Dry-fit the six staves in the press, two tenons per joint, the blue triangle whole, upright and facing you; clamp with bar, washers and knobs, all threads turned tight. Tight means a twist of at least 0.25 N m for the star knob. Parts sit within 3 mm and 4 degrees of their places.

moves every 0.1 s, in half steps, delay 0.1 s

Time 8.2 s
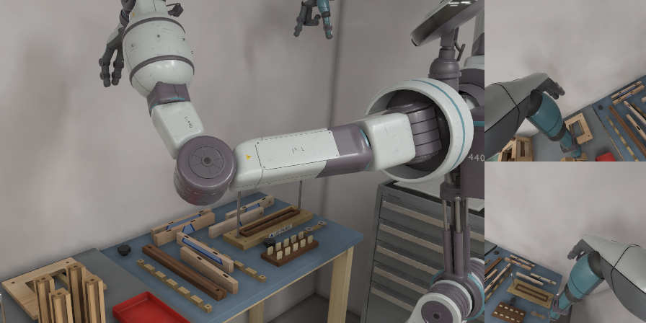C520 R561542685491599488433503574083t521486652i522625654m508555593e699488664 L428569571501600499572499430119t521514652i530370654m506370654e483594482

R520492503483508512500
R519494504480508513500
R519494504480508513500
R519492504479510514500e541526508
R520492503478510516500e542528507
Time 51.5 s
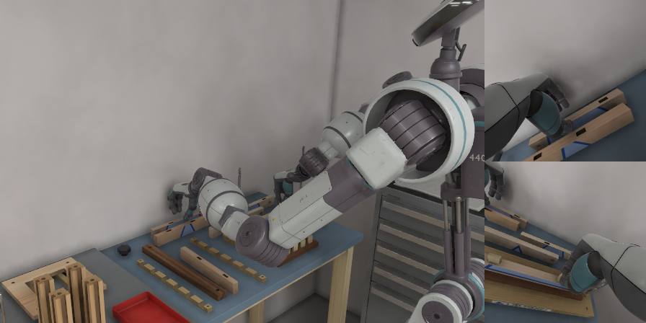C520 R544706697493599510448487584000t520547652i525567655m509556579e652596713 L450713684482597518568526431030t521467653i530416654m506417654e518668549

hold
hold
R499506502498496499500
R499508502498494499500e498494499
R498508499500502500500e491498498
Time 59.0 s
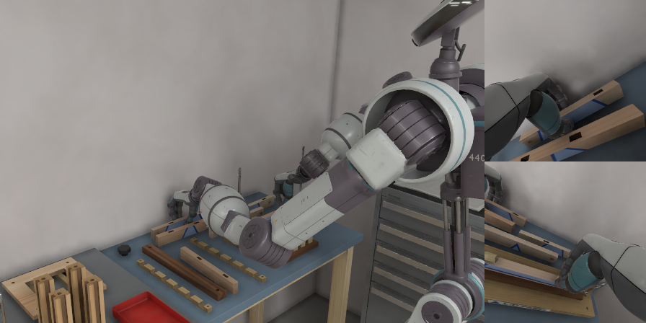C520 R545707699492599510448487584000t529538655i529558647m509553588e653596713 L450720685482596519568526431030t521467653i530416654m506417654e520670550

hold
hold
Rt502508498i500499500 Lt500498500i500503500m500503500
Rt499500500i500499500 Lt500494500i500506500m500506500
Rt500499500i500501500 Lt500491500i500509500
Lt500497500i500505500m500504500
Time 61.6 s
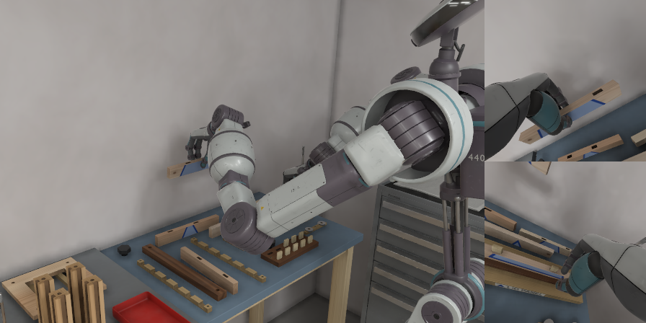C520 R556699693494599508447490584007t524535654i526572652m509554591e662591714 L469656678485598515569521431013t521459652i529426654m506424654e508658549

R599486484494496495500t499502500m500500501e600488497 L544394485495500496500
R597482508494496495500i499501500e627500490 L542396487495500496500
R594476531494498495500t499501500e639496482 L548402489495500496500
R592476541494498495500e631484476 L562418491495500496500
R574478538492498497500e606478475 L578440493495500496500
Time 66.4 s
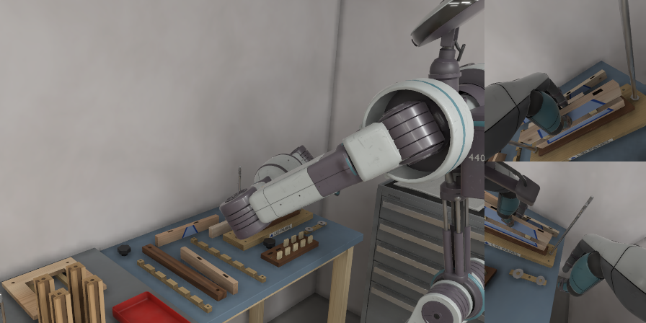C520 R594691698500600500443500582007t521538654i524578655m509554592e709586709 L535700686491599509571513430013t521459652i529426654m506424654e507652559

L500524500
L500520500
L500514500
L500508500
hold
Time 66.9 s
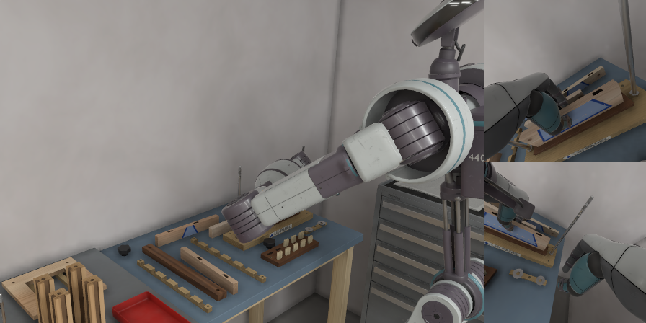C520 R594691698500600500443500582007t521538654i524578655m509554592e708586709 L535705686491599509571513430013t521459652i529426654m506424654e508654558

Lt503475491i500517494m500508497
hold
Lt502480493i500514495m500507497
Lt501493498i500505498m500502499
L500504500t500501500i500499500m501500500
R498500499 L500500500m500499500
R497500498 L500492500t500501500i500499500m500499500
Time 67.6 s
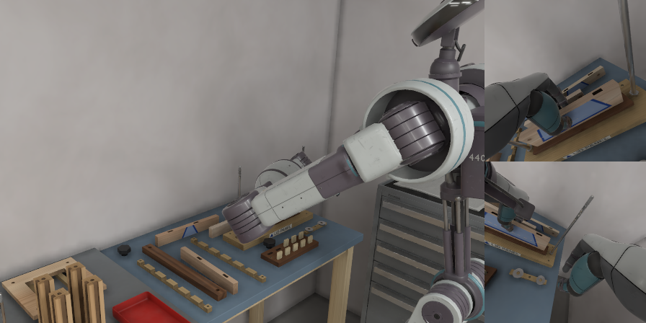C520 R594691697500600500443501582007t521538654i524578655m509554592e708586709 L535705686491599509571512430016t521460653i529424654m506423654e508654558

R497500498 L500472500m500499500e490484503
R497500498 L502452497t500502500i500497500m500497500e486476505
R496500495 L510430490t501506500i500493500m500494500e482474504
R495504494 L520420480t501507500e483478502
R495504494 L531412468t500505500e483480502
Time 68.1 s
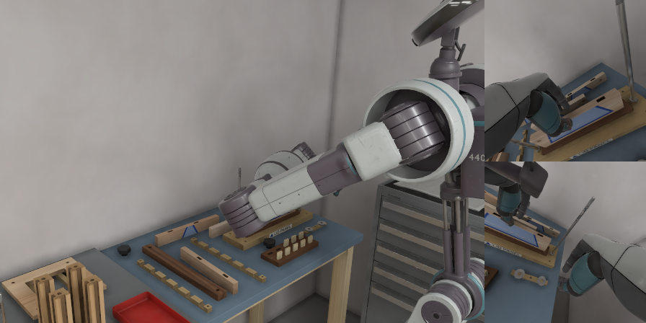C520 R593691696500600500443500582007t521538654i524578655m509554592e707586709 L536694685491599509571513430025t521465653i529419654m506418654e506651559

R493502492502500501500 L537410460e486478502
R490504487 L536420452498496499500e489482502
R485504484 L526434449498492499500
R478506479 L498466443498482499500
R473508472502502501500 L470498437497472498500
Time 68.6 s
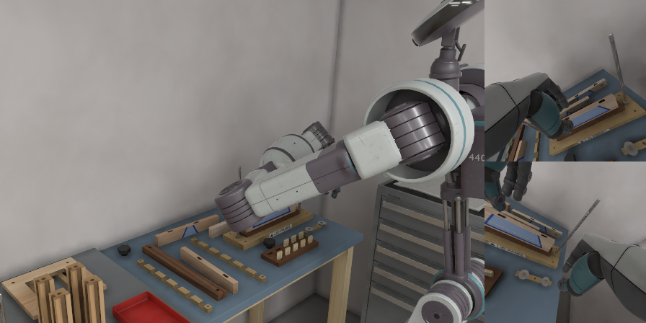C520 R590692693500600500443500582007t521538654i524578655m509554592e703587710 L544674673491599509573513433031t521468653i529416654m506417654e502646558

R466510465 L446526432495462496500e495518456
R461512458502502501500 L431540428495456496500e496520449
R453514452503500502500 L425544426497454498500e498522443
R448518443503500502500 L428546426497454498500e500524443
R436520435502502504500e393530510 L427546428497454498500e502522444
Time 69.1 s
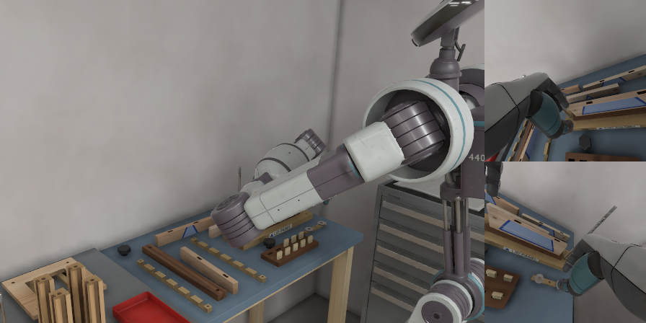C520 R580695683498600502444497583007t521538654i524578655m509554593e689591713 L528681655492600504592509463031t521468653i529416654m506417654e501651546

R430522427502502504500e380536503 L425548426497454498500e503520442
R426524425503502502500e376542495 L425548426498454496500e500514443
R428524423503502502500e377546488 L425546426498454496500e480482447
R428522423505502504500e380548480 L427544428500456497500e460454453
R431522426505502504500e385548474 L427544428500456497500e461450456
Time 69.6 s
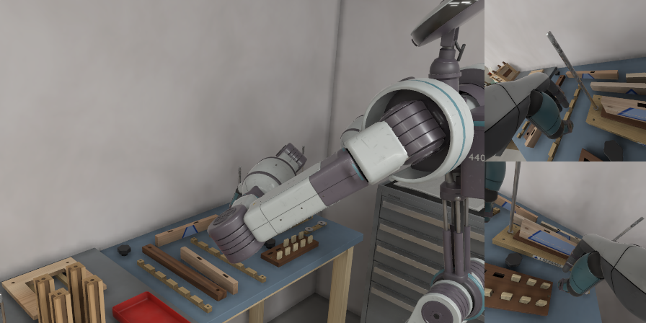C520 R562701664495600505446494584007t521538654i524578655m509554593e658601713 L510693635495600500600505503031t521468653i529416654m506416654e500654531

R436528429503502502500e394548468 L428544426500454497500e474466455
R440530437503502502500e408546466 L428544426500454497500e486480452
R456538452e433542470 L427542428501456496500e494492451
R473546470e458540476 L428544429501456496500e503502450
R490552487e480534483 L433542430501458496500e506508452
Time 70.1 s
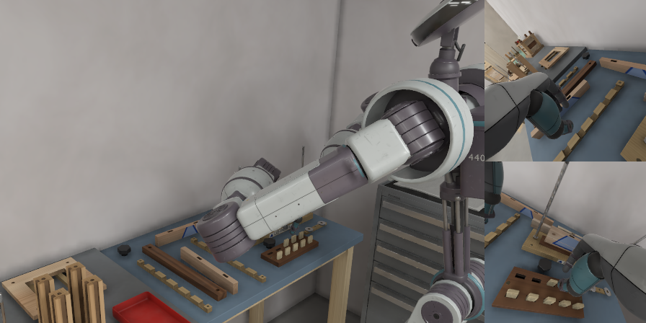C520 R547709648494600508448490585007t521538654i524578655m509554593e633613705 L490705616498600500590502543031t521468653i529416654m506416654e494646518

R497548498e494528488 L440536437500462497500e507508460
R500536503500500503500e500520493 L453528452501472498500e504504471
R502524501 L470520470500480500500
L485510484
R500502500
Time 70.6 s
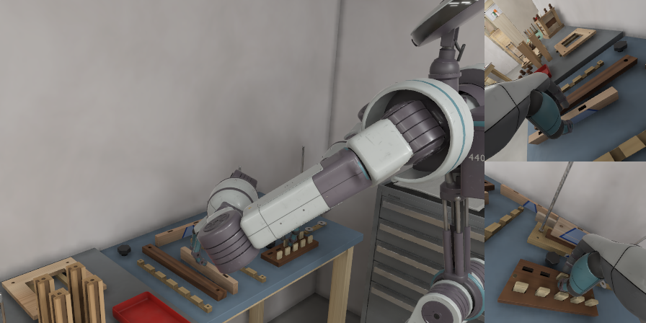C520 R546719647493599508448490585007t521538654i524578655m509554593e630620702 L478713603500600500575500566031t521468653i529416654m506416654e496647509

hold
L502500501500500500500
Rt500503500 L500500500
Rt500506500i500497501
hold
Rt500506500i501495500
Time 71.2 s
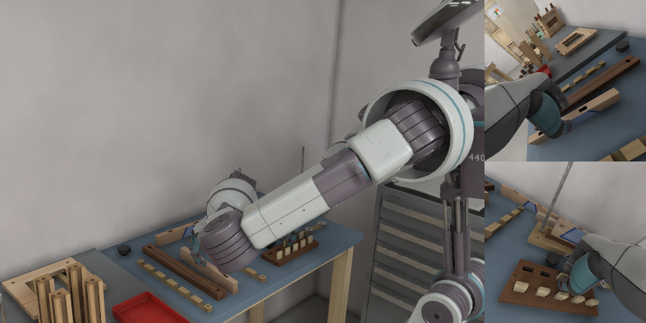C520 R546719647493599508448490585004t522541654i524577655m509554593e630620702 L478713603500600500575500566031t521468653i529416654m506416654e496647508

Rt500505500i501493500
Rt500505500i501493500
Rt500501500i500498500
Rt501516494i502485494m500500498
Rt503530486i505471486m500500496
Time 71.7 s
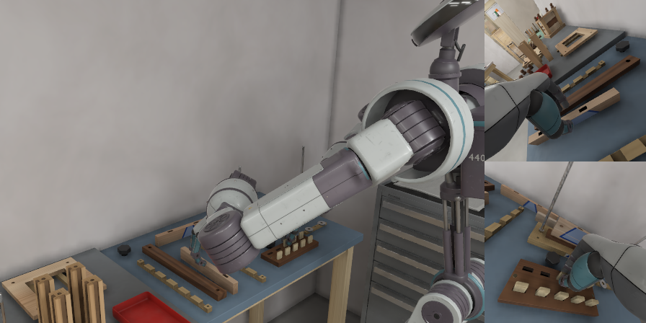C520 R546719647493599508448490585000t521546654i524571656m509554593e630620702 L478713603500600500575500566031t521468653i529416654m506416654e496647508

Rt506541479i508462478
Rt506539480i508463479m500500496
R500492500t507539481i507462480m500500496
R500482500m500500496
R499464502m500500496
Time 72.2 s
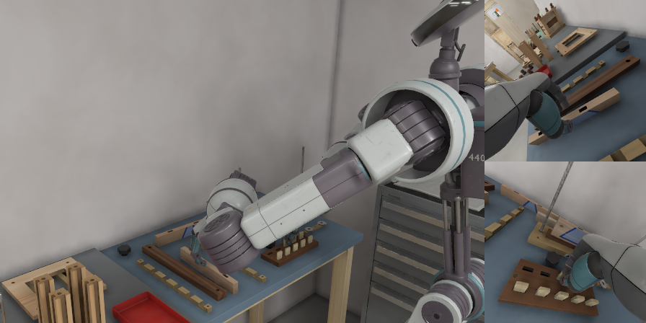C520 R546718647493599508448490585000t520549652i525569654m509554587e630620702 L478713603500600500575500566031t521468653i529416654m506416654e496647508

R495450506e502468511
R487438520i508462479m500500496e504454515
R476436535e508448516
R463438552e512446517
R454442568t509539480m500501498e515448516
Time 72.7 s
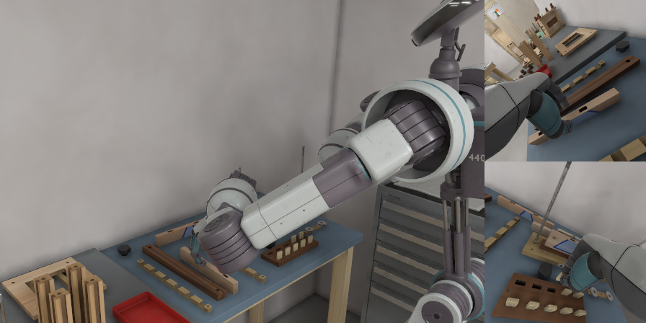C520 R543705651492599508448489585000t519549652i525569655m509554581e632611705 L478713603500600500575500566031t521468653i529416654m506416654e496647508

R452448574498500499500e515452516
R451452576e515456514
R452462574e510464510
R456472569e508472506
R466488552e503486502
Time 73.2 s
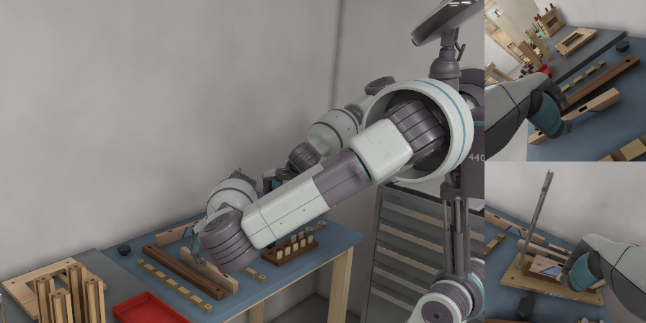C520 R530692669493600507448490585000t520549652i525569655m509555579e635599708 L478713603500600500575500566031t521468653i529416654m506416654e496647508

R476492535500500503500e502492501
R490498517
hold
R500500500
hold
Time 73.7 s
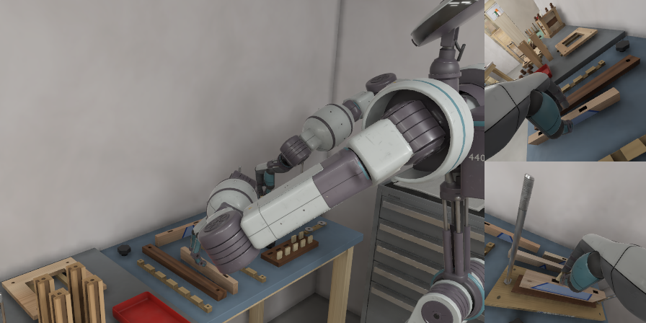C520 R525690678493599507448490585000t520549652i525569655m509555579e635596709 L478713603500600500575500566031t521468653i529416654m506416654e496647508

Rt510538481m500501499
hold
R498506499503500502500
R496516495506502509500
R498522493504502511500
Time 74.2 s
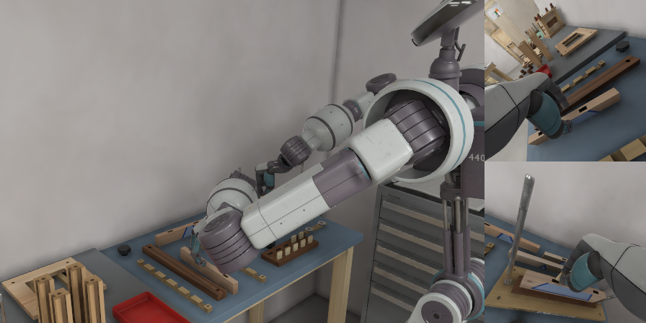C520 R525691678492599508448489585000t520549652i525569655m509556578e635597709 L478713603500600500575500566031t521468653i529416654m506416654e496647508

R498520496
R500514500
R500514500
R500512500
R500512500
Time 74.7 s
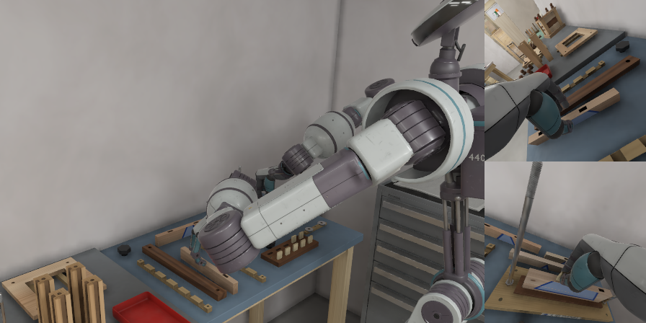C520 R524695677487599510449485585000t520549652i525569655m509556578e635601708 L478713603500600500575500566031t521468653i529416654m506416654e496647508

R502514501
Re496500499
hold
R500512500t511538481i508463480
hold
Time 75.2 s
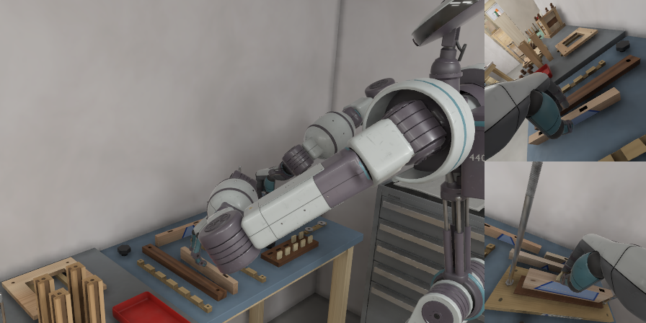C520 R524695677487599510449485585000t520549652i525569655m509556578e635601708 L478713603500600500575500566031t521468653i529416654m506416654e496647508

R499510502501498498500
R498508503501494498500
R499508502500498500500
R498508499498508499500
R500508497498512499500
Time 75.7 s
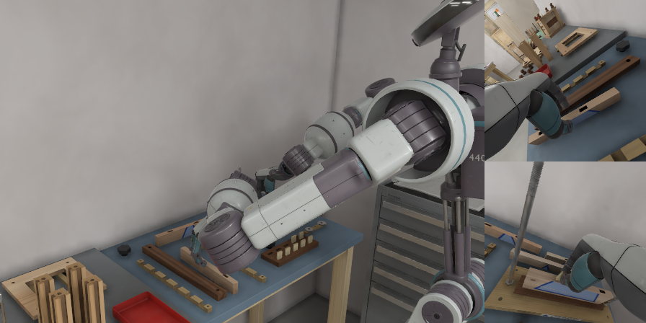C520 R524695677486599510448484584000t520549652i524569655m509556578e635601708 L478713603500600500575500566031t521468653i529416654m506416654e496647508

R502508497500508500500
R504508501501498498500
R505508504501488498500t512538481
R502508504500486500500
R499510504
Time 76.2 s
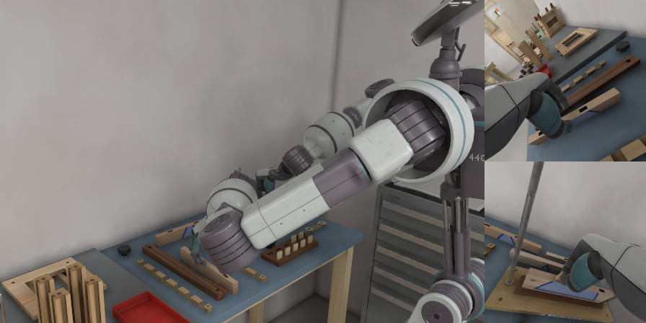C520 R524695677487599510448484584000t520549652i524569655m509556578e635602708 L478713603500600500575500566031t521468653i529416654m506416654e496647508

R497510500498500499500e493496500
R498510499500506497500
R500510497501506498500
R500512497
R501514498498502499500
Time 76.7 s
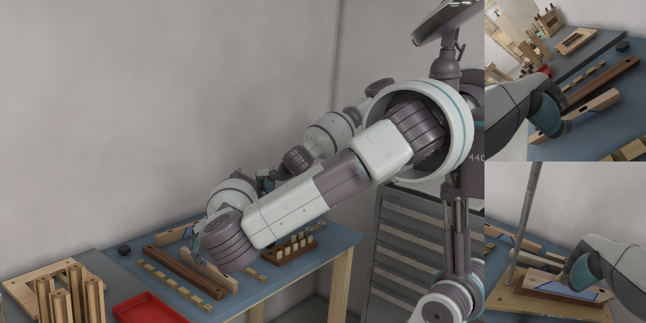C520 R524696677487599510449484584000t520549652i524570655m509556578e635601708 L478713603500600500575500566031t521468653i529416654m506416654e496647508

hold
hold
Rt513538481
hold
Rt507520493i504480492
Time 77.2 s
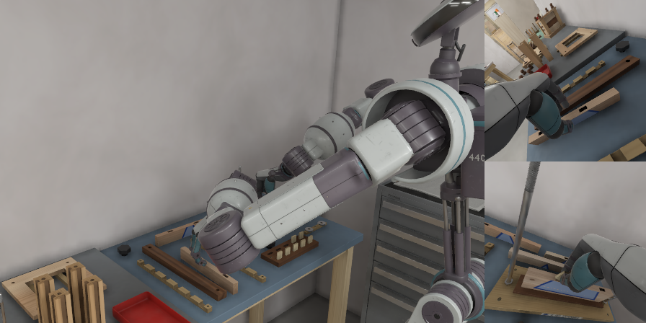C520 R525696677487599510449485585000t520549652i524570655m509556578e635602708 L478713603500600500575500566031t521468653i529416654m506416654e496647508

R497506498t499500500i500499500
R497504498t500499500i499500500
Ri499501500
R500490500t501500499i500500499
R503482500t501500499i500500499
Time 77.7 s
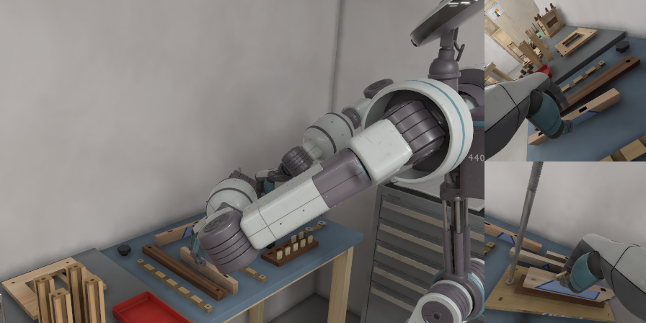C520 R524697677487599510449485585000t519547653i524572655m509556578e634602708 L478713603500600500575500566031t521468653i529416654m506416654e496647508

R502474501t501496499i499504499m500500501
R500470500t501493500i499506499m500500502
R500476500t502493501i499506500m500498509
Rt501496501i500502500m500496508
Ri500499501m500499508
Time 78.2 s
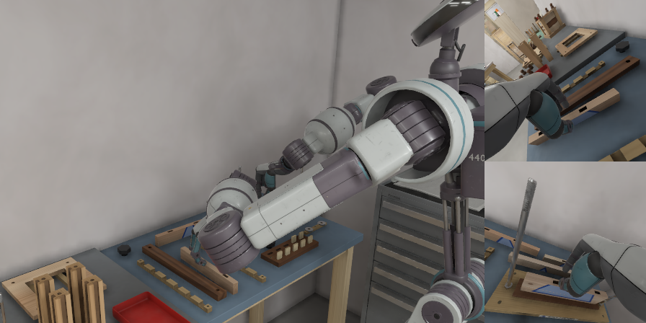C520 R524690677487599510449485585006t521540653i523578654m509554584e636599709 L478712603500600500575500566031t521468653i529416654m506416654e496647508

Rm500501505
Rm500502505
Rm500500503
Rt503518497i506481493
hold
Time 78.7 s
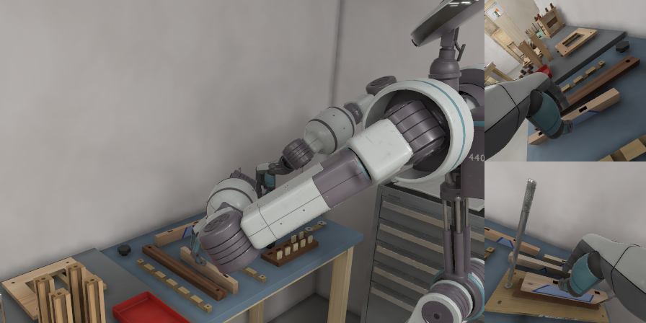C520 R524690677487599510449485585005t521540653i524576655m509554592e636599709 L478713603500600500575500566031t521468653i529416654m506416654e496647508

hold
hold
hold
Ri500492496
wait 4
R503508502e498498499
R505516504e500502500
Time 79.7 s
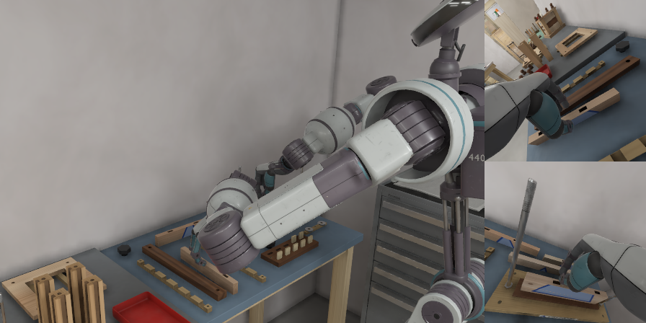C520 R524690677487599510449485585000t523550652i531564651m509554592e636599709 L478713603500600500575500566031t521468653i529416654m506416654e496647508

R505522504e501508498
R503528502e500514497
R500524500
R500526500
R500524500
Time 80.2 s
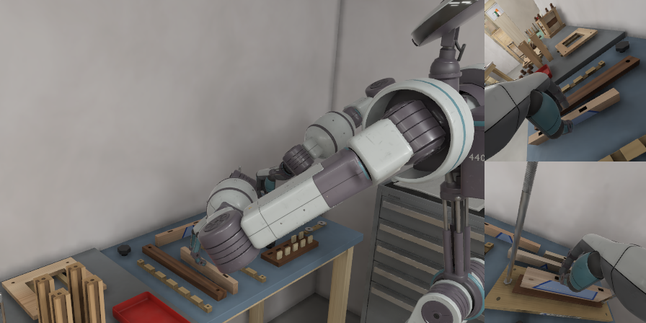C520 R525696677487599509449485585000t523550652i531564651m509554592e635601708 L478713603500600500575500566031t521468653i529416654m506416654e496647508

R500520500
R500512500
R500506500t501508498
hold
hold
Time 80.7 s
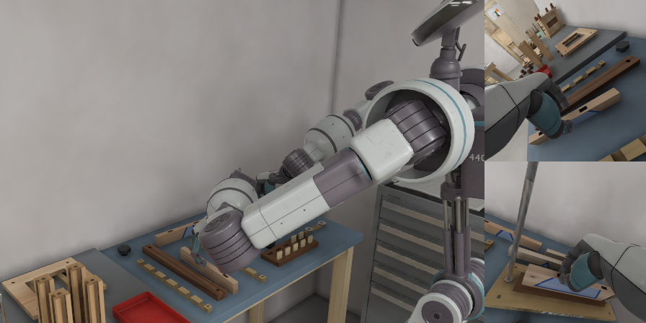C520 R525699677487599510449485585000t523551652i531565651m509554592e635604708 L478713603500600500575500566031t521468653i529416654m506416654e496647508

R500504503t498488501i496503501m500500501
Rt498484501i494512504
Rt498483501
R500502500t498486501i496508502
Rt499489501
Rt500501501i499500500
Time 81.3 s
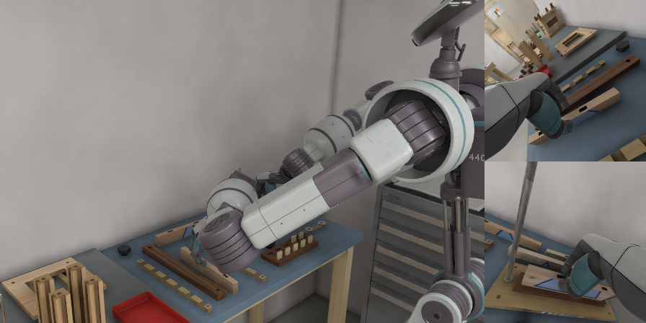C520 R525699677487599509449486585009t521536653i525577655m509554593e635604708 L478713603500600500575500566031t521468653i529416654m506416654e496647508

Rt501506500
Rt501507500
hold
R502496501
R500478500e500484503
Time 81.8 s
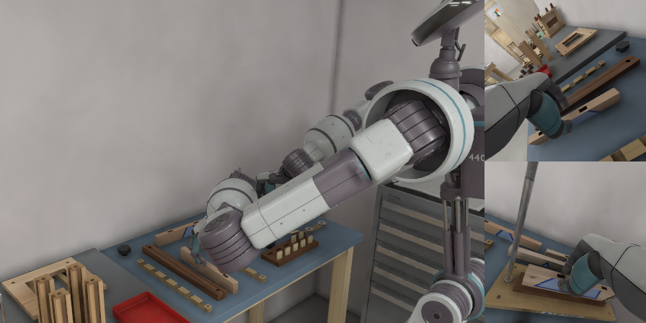C520 R525699678487599510449485585006t521539653i524577655m509554593e635604708 L478713603500600500575500566031t521468653i529416654m506416654e496647508

R500462500e501474506
R500458500e504474505
R500468500e504480505
R500480500
hold
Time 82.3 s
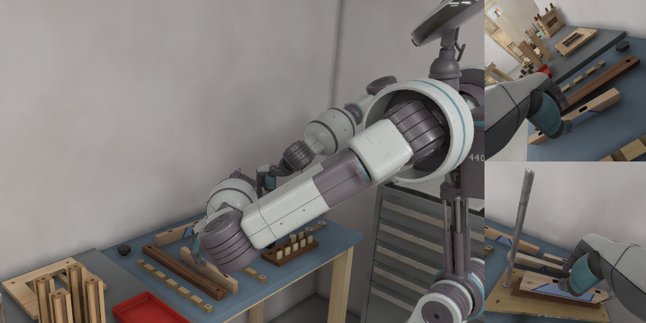C520 R525691678487599510449485585005t521539653i524577655m509554593e636599709 L478713603500600500575500566031t521468653i529416654m506416654e496647508

R500500500
L500500500
Rt500508500i504497500
Rt502518497i505481493
Ri505482493
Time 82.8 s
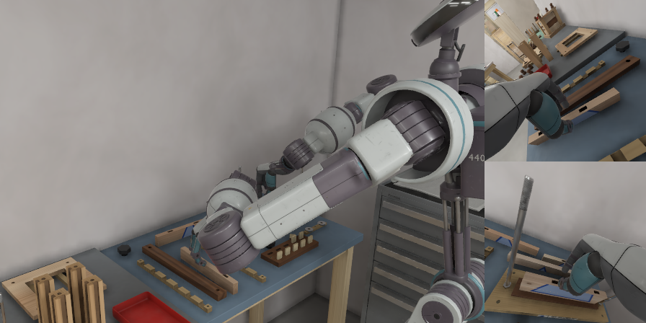C520 R525690678487599510449485585001t522543653i526575655m509554593e636598709 L478713603500600500575500566031t521468653i529416654m506416654e496647508

Ri502486494
hold
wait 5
R501506498
R502512497
R502520497
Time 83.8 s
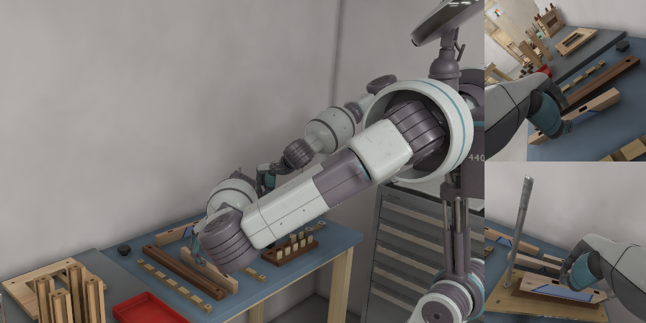C520 R525691677487599510449485585000t523551652i530565651m509554593e636598709 L478713603500600500575500566031t521468653i529416654m506416654e496647508

R501524498
R500526500
R500524500
R500522500e494508495
R500522500
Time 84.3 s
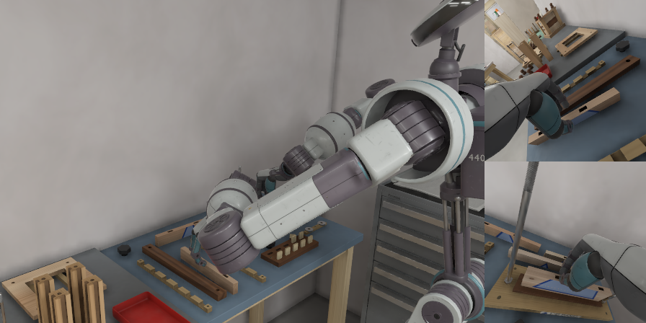C520 R525697677487599510449485585000t523551652i530565651m509554593e636602708 L478713603500600500575500566031t521468653i529416654m506416654e496647508

hold
R500506500
Ri500492496
hold
Rt499490501i497503501
Rt499488501i495512504
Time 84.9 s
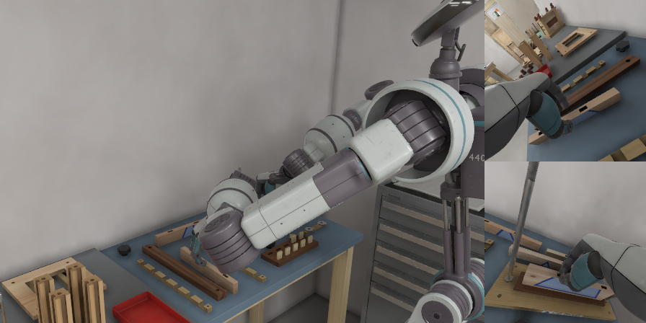C520 R525699677487599510449485585000t523551652i530565651m509554593e635603708 L478713603500600500575500566031t521468653i529416654m506416654e496647508

hold
Ri496509503
Rt500499500i498504501
Ri498503500
Ri498502500
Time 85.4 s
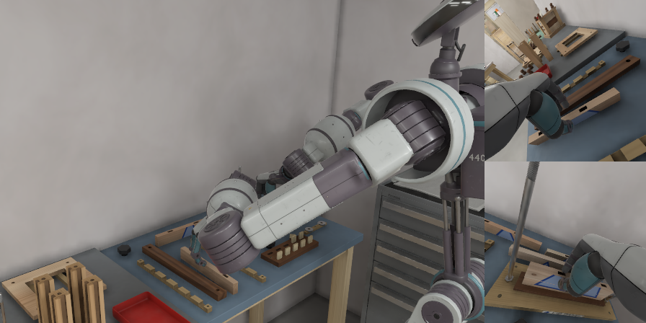C520 R525699677487599510449485585005t522540653i524576655m509554593e635603708 L478713603500600500575500566031t521468653i529416654m506416654e496647508

R500500500i499500500
Ri500499500
hold
R500494500
R500478500i500499500
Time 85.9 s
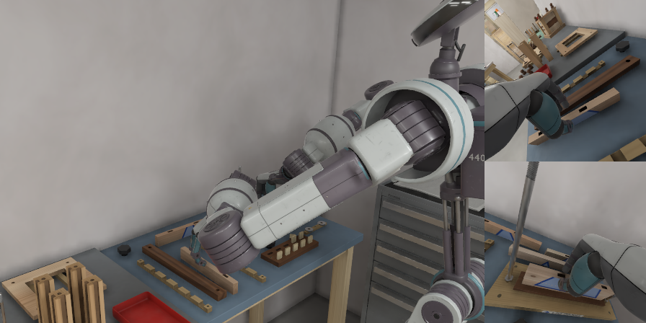C520 R525699677487599510449485585006t522540653i523577655m509554593e635603708 L478713603500600500575500566031t521468653i529416654m506416654e496647508

R500460500
R500458500e504472505
R500466500
R498480499
R500494500
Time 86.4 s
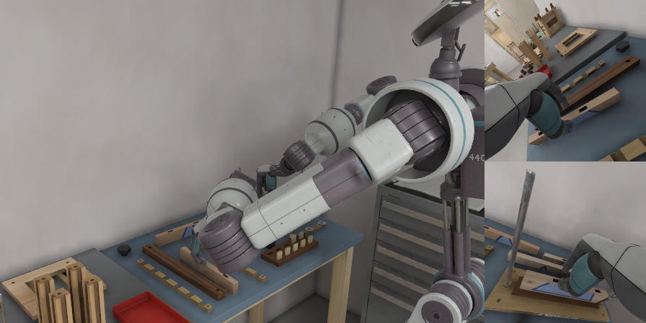C520 R525691677487599510449485585005t522540653i523576655m509554593e636598709 L478713603500600500575500566031t521468653i529416654m506416654e496647508

hold
hold
Rt500507500i504496499
Rt502517497i505482493
Rt502516497i505482493
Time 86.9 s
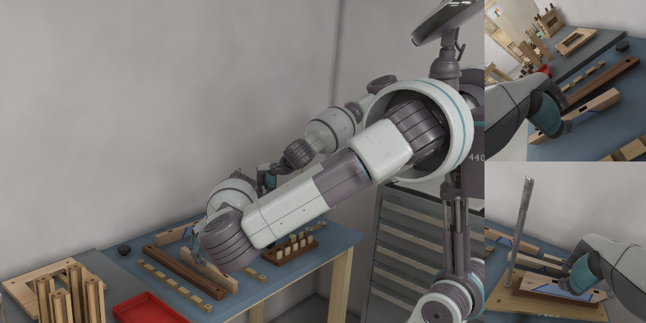C520 R525690677487599510449485585001t522543653i526574655m509554593e636598709 L478713603500600500575500566031t521468653i529416654m506416654e496647508

hold
Ri501492496
hold
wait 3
R500506503
R498514506
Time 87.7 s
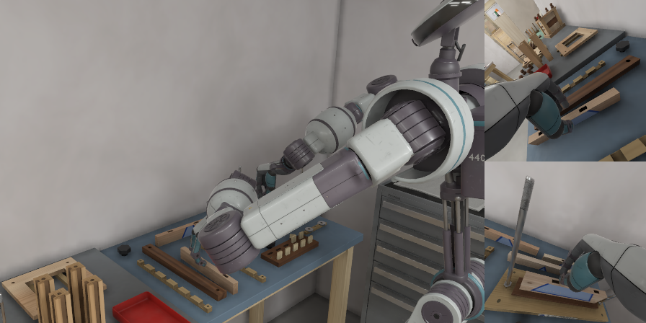C520 R525690677487599510449485585000t523550652i530565651m509554593e636598709 L478713603500600500575500566031t521468653i529416654m506416654e496647508

R499522504
R499524502
R500526500
R500524500e494510498
R500522500e492508497
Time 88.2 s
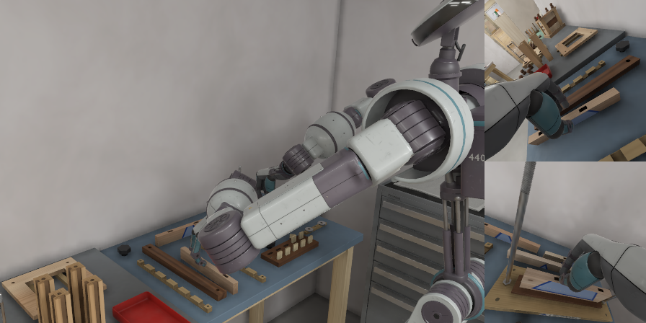C520 R525696678487599509449485585000t523550652i530565651m509554593e636602708 L478713603500600500575500566031t521468653i529416654m506416654e496647508

R500520500e495508496
R500512500
hold
Rt501507498
hold
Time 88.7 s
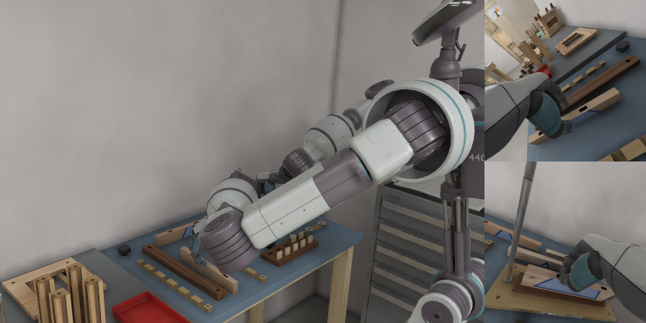C520 R525699678487599510449485585000t523551652i530565651m509554593e635603708 L478713603500600500575500566031t521468653i529416654m506416654e496647508

Rt498489501i497503502
Rt498488501i495512504
R502502501t498487502
Rt499489502i496508502
R500504500
